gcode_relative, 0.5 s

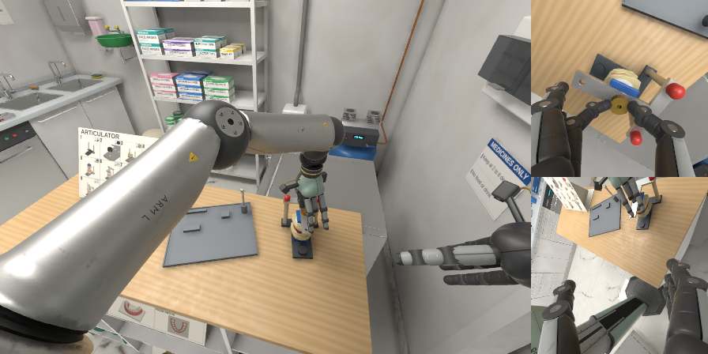R 392 -187 364, 20 64 -74, 42 -74 -52, 126, tips 0 -75 145, 23 74 147, 0 74 147, -23 74 147. L 664 18 157, -1 0 -100, 82 57 0, 21, tips 0 20 144, 23 -78 145, 0 -19 146, -23 -86 142. Base. Camera 138 18 695, 76 19 -62, 24 -97 0

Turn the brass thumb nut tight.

T2 G91 G1 X-0.7 Y-0.7 Z-0.9 A0.2 B0.2 C-49.2 S6.4
